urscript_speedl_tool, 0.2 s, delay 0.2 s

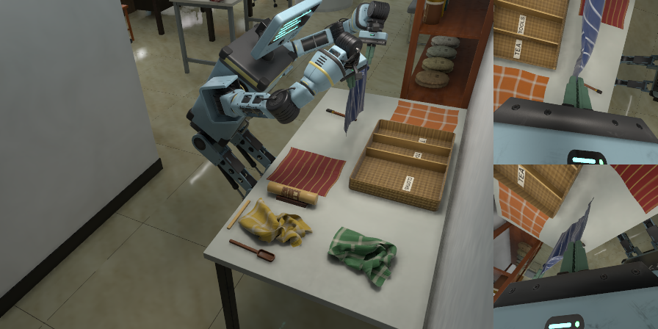R 360 717 1440, 20 91 37, -89 33 -32, 2. L 475 719 1650, -19 91 -38, -88 1 47, 2. Base. Camera 1825, -4 60 80, 100 7 0

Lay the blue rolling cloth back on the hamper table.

speedl(in_tool([0.114, 0.004, 0.008, 0.00, 0.00, 0.00]), a=5) # right
rq_move(254) # right
speedl(in_tool([0.023, -0.084, 0.053, 0.00, 0.00, 0.00]), a=5) # left
rq_move(254) # left
set_base([0.000, 0.000, 0.00])
